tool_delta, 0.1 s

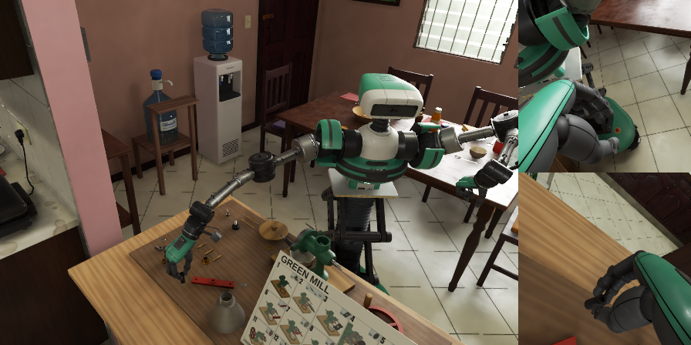R -221 930 864, 1 100 1, -73 1 -68, 6, tips 16 34 124, 24 56 125, 6 54 125, -10 43 56, -22 42 51. L 779 731 1054, 29 96 4, 21 -3 -98, 26, tips 15 -26 125, 24 -67 125, 6 -67 125, -10 -40 66, -21 -39 59. Base. Camera 1026, 2 52 85, 100 -4 0

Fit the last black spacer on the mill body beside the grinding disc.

R504496499499501499494t500512496i499495498m500493497r500500500l501499501 L500500500500500500499t500500500i500500500m500500500r500500500l500500500 B500500500
